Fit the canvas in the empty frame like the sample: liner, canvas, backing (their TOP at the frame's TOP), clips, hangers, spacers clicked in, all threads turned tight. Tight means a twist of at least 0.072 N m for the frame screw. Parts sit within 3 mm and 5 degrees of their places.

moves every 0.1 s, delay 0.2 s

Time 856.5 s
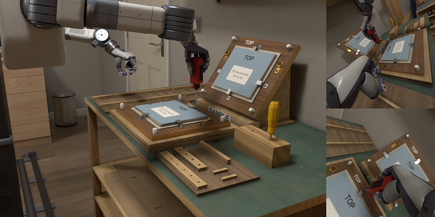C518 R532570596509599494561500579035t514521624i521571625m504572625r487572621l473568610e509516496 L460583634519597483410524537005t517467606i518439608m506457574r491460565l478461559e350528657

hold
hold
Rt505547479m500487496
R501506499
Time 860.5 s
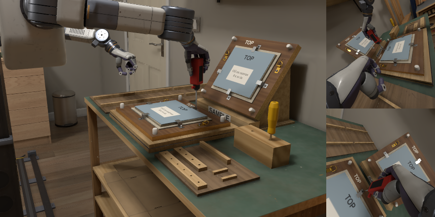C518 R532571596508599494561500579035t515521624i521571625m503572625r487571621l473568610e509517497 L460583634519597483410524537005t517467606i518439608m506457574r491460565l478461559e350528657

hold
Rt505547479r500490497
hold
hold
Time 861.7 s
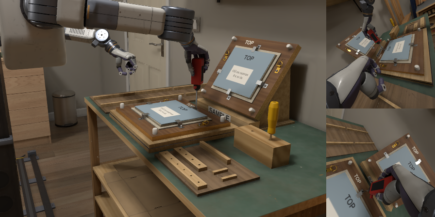C518 R532571596509599494561499580035t507521624i520569625m504573625r488576621l473568610e509517496 L460583634519597483410524537005t517467606i518439608m506457574r491460565l478461559e350528657

Rt518549478
hold
Rt519549478
hold
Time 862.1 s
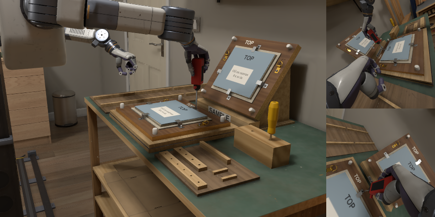C518 R532571596509599494560499580035t507521624i520569625m504573625r488576621l473568610e509517496 L460583634519597483410524537005t517467606i518439608m506457574r491460565l478461559e350528657

hold
Rt519549477
R501504499499501501500
R500502498500497500500
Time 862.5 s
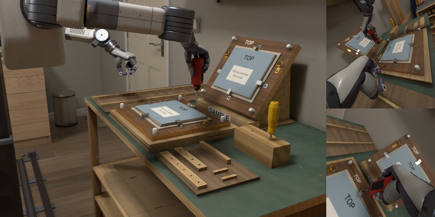C518 R532571596509599494560499580035t509520624i520569625m504573625r488576621l473568610e509517496 L460583634519597483410524537005t517467606i518439608m506457574r491460565l478461559e350528657

R500500498500492500500
R499498498499488500500
R499497498499485500500t514548477i500475491r500491498e502494494
R498496498500483500500t507545479i500472491
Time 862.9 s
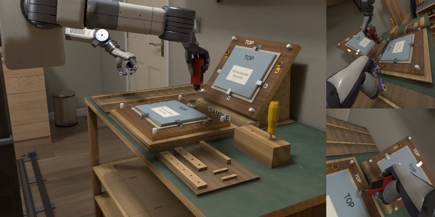C518 R532571596509599495554499584035t515521624i520571625m504572625r488573620l473568610e510517495 L460583634519597483410524537005t517467606i518439608m506457574r491460565l478461559e351528657

R498495498500482500500t502544480i501470490r500494499
R499495498500483500500t499543480r500495499
R499495498501484500500t497543480
R499498498500484501500t494543480i501469489r501496499
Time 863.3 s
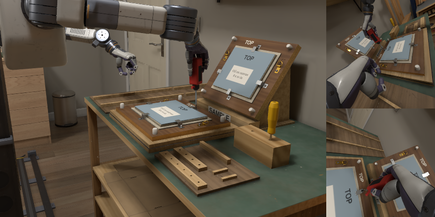C518 R532571595510599496531501595032t527525624i518574625m503570625r487567619l473568610e510516492 L461584634519597483410524537005t517467606i518439608m506457574r491460565l478461559e350528657

R499499498500484501500
R500499499500484500500t493543480
R500499498500486500500
R499497499500490500500t492544480r500495499
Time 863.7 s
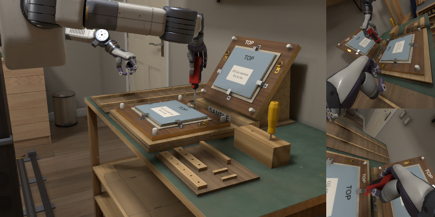C518 R532569594510599499508500600033t527524624i520574625m503570625r488566620l473568610e510517491 L460583634519597483410524537005t517467606i518439608m506457574r491460565l478461559e350528657

R499497499500493500500
R499497500500496500500
Rt494545479i499471490
hold
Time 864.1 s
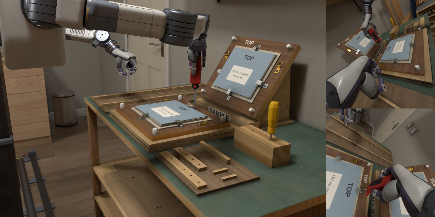C518 R532569594511599501492500600034t523523624i521573625m503571625r487568620l473568610e510518491 L460583634519597483410524537005t517467606i518439608m506457574r491460565l478461559e350528657

R500498499
Rt495545479
hold
hold
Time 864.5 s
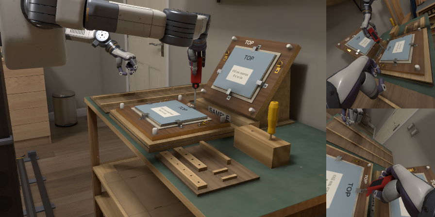C518 R532569594510599501490500600034t520523625i519573625m503571625r487569621l473568610e510518491 L460584634519597483410524537005t517467606i518439608m506457574r491460565l478461559e350528657

R500491497t495545479
R500484491500501500500e503489491
R499484473500510499500e505484470
R499489453500521499500
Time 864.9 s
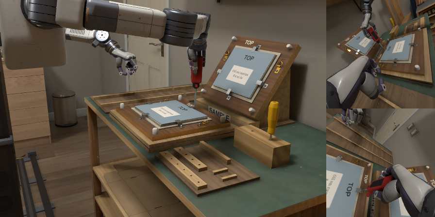C518 R532568593510599501490500600035t517522625i519573625m503572625r487570621l473568610e510518490 L460584634519597483410524537005t517467606i518439608m506457574r491460565l478461559e350528657

R499495439500529499500
R500497435500532499500i501473491m502486495r502490497
R500500436499533499500
R499500440499532499500
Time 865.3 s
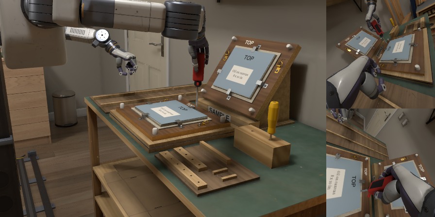C518 R532563580511599499510500599035t514522624i519572625m503572625r487572621l473568610e511512472 L460584634519597483410524537005t517467606i518439608m506457574r491460565l478461559e351528657

R499503454499526499500
R499505470499517500500
R500508486499508500500t503547479i500475491m500486495r501490497
R501510496
